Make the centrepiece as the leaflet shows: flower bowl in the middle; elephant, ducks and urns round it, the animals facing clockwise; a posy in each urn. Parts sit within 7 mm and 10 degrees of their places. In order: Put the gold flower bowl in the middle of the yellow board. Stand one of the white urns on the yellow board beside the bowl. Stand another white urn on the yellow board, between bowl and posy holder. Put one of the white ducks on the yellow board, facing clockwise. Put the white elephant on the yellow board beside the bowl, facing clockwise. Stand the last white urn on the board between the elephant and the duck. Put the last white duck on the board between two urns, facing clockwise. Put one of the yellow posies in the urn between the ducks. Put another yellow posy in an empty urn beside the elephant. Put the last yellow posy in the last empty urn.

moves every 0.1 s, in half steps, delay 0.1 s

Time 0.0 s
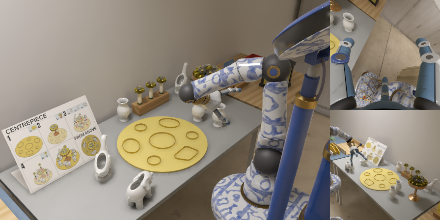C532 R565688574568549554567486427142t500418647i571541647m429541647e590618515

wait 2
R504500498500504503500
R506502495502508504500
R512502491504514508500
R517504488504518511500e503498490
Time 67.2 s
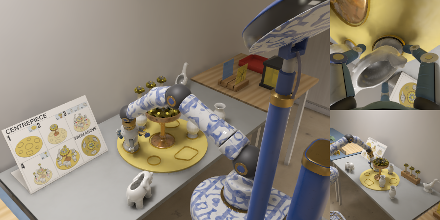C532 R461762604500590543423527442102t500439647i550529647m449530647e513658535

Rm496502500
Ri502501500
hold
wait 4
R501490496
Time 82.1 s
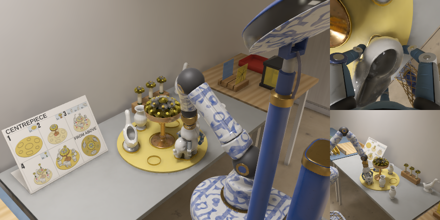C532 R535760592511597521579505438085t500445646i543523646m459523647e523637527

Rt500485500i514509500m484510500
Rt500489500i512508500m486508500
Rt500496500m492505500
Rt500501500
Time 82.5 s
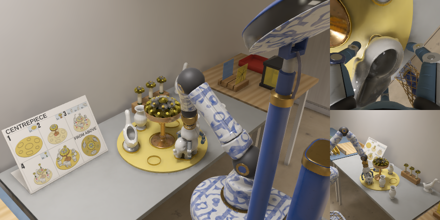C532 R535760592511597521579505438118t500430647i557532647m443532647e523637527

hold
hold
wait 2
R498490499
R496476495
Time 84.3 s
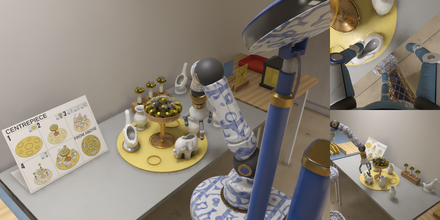C532 R547731592510596525595498469104t500439647i551529646m448531647e538619512

R573504533501446486500t500504500i495497500m505497500
R565504537501446486500t500499500i504502500m498501500
R557502541501446486500
R551500546504444485500
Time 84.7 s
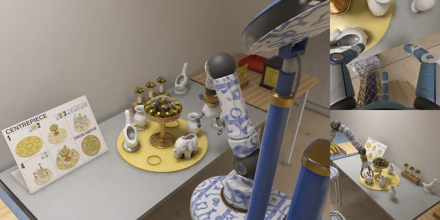C532 R561732599509595528599488509101t500440647i550529647m449529647e548618520

R542498554504444485500
R534498558502444484500
R526500562502444484500
R522502564502446484500
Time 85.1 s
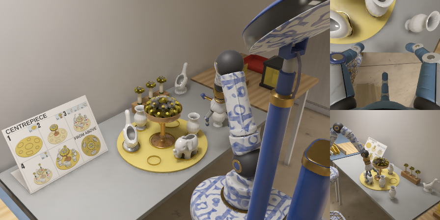C532 R569732612507594533584477548104t500440647i552530647m449530647e556621529

R519502564505446484500
R518504566505444484500
R517506568505444484500
R517506573505446484500
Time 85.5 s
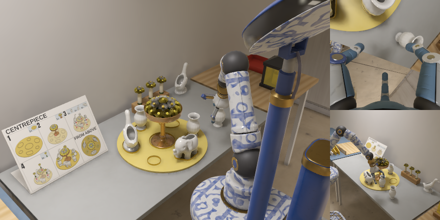C532 R573733626504593537555468577104t500440647i552530647m449530647e563626538

R517508578506446482500
R517512580506446482500
R516520582505448484500
R515526579506454485500
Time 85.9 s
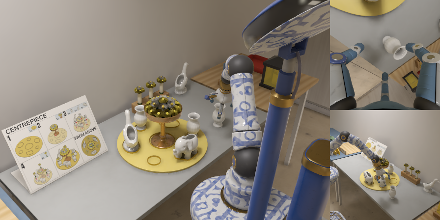C532 R576736644500592539516461591104t500440647i552530647m449530647e571636549

R511528561506468489500
R505526539505480494500
R502520521502490497500
R500514510501494498500
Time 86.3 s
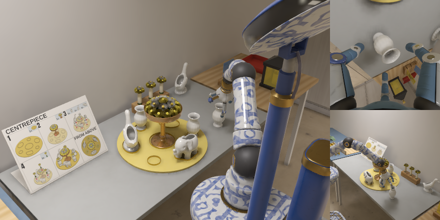C532 R578741654498591541497459591104t500440647i552530647m449530647e574645556

R499508504
hold
hold
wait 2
R502510501
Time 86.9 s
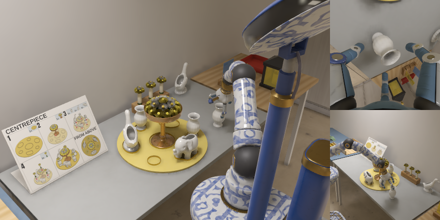C532 R578743654498591542496458591104t500440647i552530647m449530647e575646557

R504524505
R504542511500502500500
R505556516
R504558521
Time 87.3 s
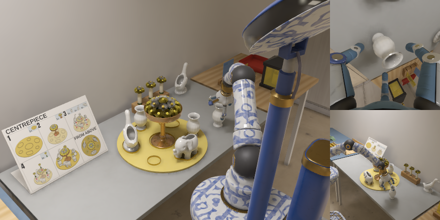C532 R578749656498591541496459591104t500440647i552530647m449530647e575652560

R500554523
R498542519
R499532514
R501520508
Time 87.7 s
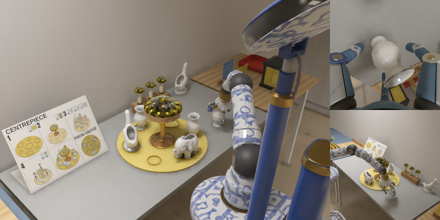C532 R578760660498591541496459591104t500440647i552530647m449530647e575662564

R501510506
R499504502
hold
hold
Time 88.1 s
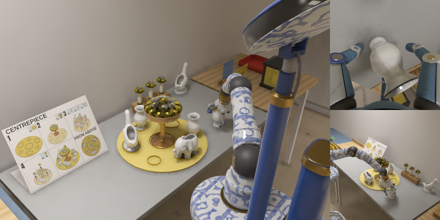C532 R578762661498591541496458591104t500440647i552530647m449530647e575663565

Rt500505500i497499500m502499500
Rt500507500i495498500m504498500
Rt500506500
Ri495497500m504498500
Ri496497500m504498500
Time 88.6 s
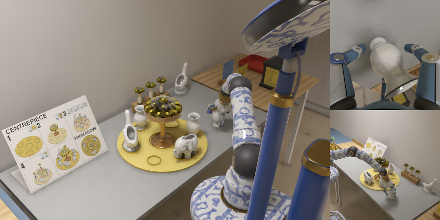C532 R578762661498591542496458591094t500446647i548528646m452528647e575663565

Ri496497500m504498500
Rt500501500i496497500m504498500
Rt500502500i496498500m504497500
Rt500504500i495498500m504497500
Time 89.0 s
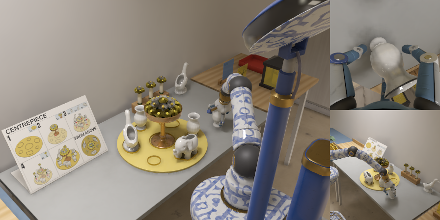C532 R578762661498591542496458591087t500447647i543525646m456526647e575663565

Rt500505500i496498500m504497500
Rt500505500i496497500m504498500
Rt500505500i496497500m504498500
Rt500505500i496497500m504498500
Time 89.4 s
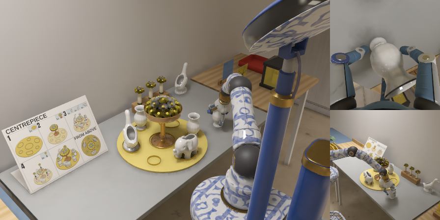C532 R578762661498591542496458591076t500452647i539522647m460523647e575663565

Rt500505500i496498500m505497500
Rt500505500i500501500m505497500
Rt500505500i501501500m505497500
Rt500505500m505497500
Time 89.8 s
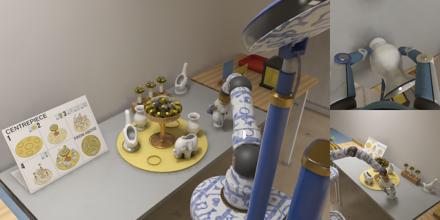C532 R578762661498591542496458591067t500458647i537521647m465520647e575663565

Rt500505500m500500499
Rt500502500i497498500m503498499
Rt500505499i493496499m507496498
Rt500507498i488493498m512493497
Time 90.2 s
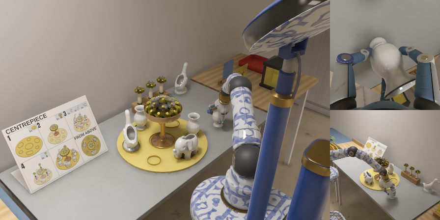C532 R578762661498591542496458591064t500461647i537521647m467519647e575663565

Rt500509497i488493497m513493496
Rt500508498m512493497
hold
R500498500
R500494500i489495498m512494497
R500488500
R500478500
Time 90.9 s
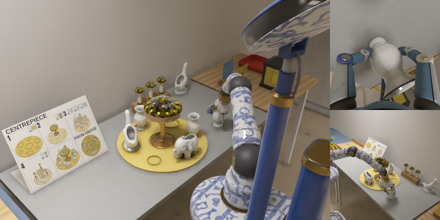C532 R578761661498591542496458591062t500462646i536520646m467518646e575663565

R500470500
R500464500
R500464500
R501472498
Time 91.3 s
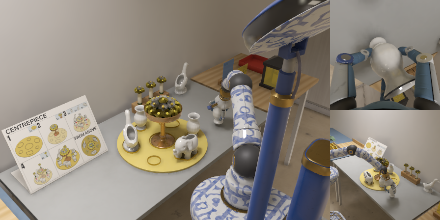C532 R578755661498591542497458591062t500462646i536520646m467518646e575659563

R500480500
R500488500
hold
hold
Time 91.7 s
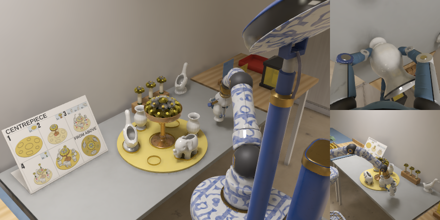C532 R579752661498591542497458591062t500462646i536520646m467518646e575658563

hold
R498490496
R496480489
R491468476500498500500i488496497
R486458459500496500500e503442470
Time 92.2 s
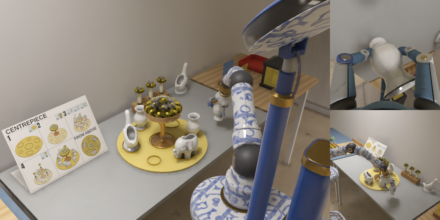C532 R578749659498591542496458591062t500462646i536520646m467518646e575653561

R475450436500494500500e501422453
R468448416500492500500
R461450405500492500500
R457452400498490499500
